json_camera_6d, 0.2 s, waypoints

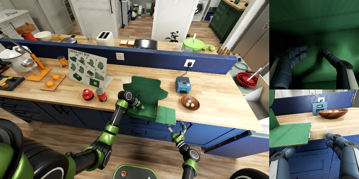R 322 263 846, 20 -63 75, 98 16 -13, 63, tips 0 -41 146, 12 40 147, -12 39 146. L 23 138 901, 9 32 94, 91 36 -20, 36, tips 0 27 145, 12 -26 146, -12 -26 146. Base. Head 8 50. Camera 1711, 0 -64 -77
{"right": {"position": [0.322, 0.263, 0.846], "rotation": [0.036, -0.760, -0.649, 0.978, 0.160, -0.133], "gripper": 0.063, "thumb": [0.000, -0.041, 0.146], "index": [0.012, 0.040, 0.147], "middle": [-0.012, 0.039, 0.146]}, "left": {"position": [0.023, 0.138, 0.901], "rotation": [0.407, -0.877, 0.255, 0.909, 0.363, -0.205], "gripper": 0.036, "thumb": [0.000, 0.027, 0.145], "index": [0.012, -0.026, 0.146], "middle": [-0.012, -0.026, 0.146]}, "base": [0.000, 0.000, 0.000], "head": [0.140, 0.873]}

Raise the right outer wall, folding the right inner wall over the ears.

{"right": {"position": [0.314, 0.248, 0.830], "rotation": [0.031, -0.779, -0.626, 0.987, 0.123, -0.103], "gripper": 0.053, "thumb": [0.000, -0.036, 0.146], "index": [0.012, 0.035, 0.147], "middle": [-0.012, 0.035, 0.146]}, "left": {"position": [0.024, 0.143, 0.906], "rotation": [0.408, -0.875, 0.260, 0.909, 0.365, -0.198], "gripper": 0.041, "thumb": [0.000, 0.033, 0.147], "index": [0.012, -0.026, 0.147], "middle": [-0.012, -0.025, 0.146]}, "base": [0.000, 0.000, 0.000], "head": [0.139, 0.873]}
